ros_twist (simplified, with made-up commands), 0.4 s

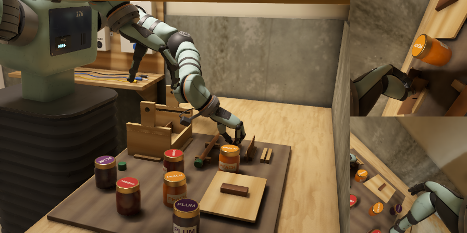R 508 -258 1094, 0 0 -100, 100 0 0, 81, tips 13 -10 103, 20 89 104, 5 90 105. L 595 49 855, 10 35 -93, -99 -3 -12, 0, tips 13 -35 104, 20 -44 105, 5 -43 105. Base. Camera 858 -893 1272, -40 85 -33, 90 43 0

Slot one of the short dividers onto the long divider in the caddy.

right_twist: {linear: {x: 0.000, y: 0.000, z: 0.000}, angular: {x: 0.00, y: 0.00, z: 0.00}}
right_gripper: {position: 0.081}
right_thumb: {thumb_x: 0.000, thumb_y: 0.000, thumb_z: 0.000}
right_index: {index_x: 0.000, index_y: 0.000, index_z: 0.000}
right_middle: {middle_x: 0.000, middle_y: 0.000, middle_z: 0.000}
left_twist: {linear: {x: -0.013, y: -0.002, z: 0.121}, angular: {x: 0.00, y: 0.00, z: -0.51}}
left_gripper: {position: 0.000}
left_thumb: {thumb_x: 0.000, thumb_y: -0.002, thumb_z: 0.003}
left_index: {index_x: 0.000, index_y: 0.002, index_z: 0.000}
left_middle: {middle_x: -0.001, middle_y: 0.003, middle_z: -0.001}
cmd_vel: {linear: {x: 0.000, y: 0.000}, angular: {z: 0.000}}
